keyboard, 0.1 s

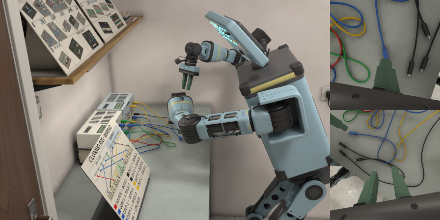R 82 678 2004, -22 96 -19, -67 0 75, 26. L 38 840 1793, 2 94 33, 100 0 -6, 0. Base. Camera 900, -2 37 93, 100 5 0

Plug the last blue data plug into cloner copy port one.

L> d2 f6 s1 q5
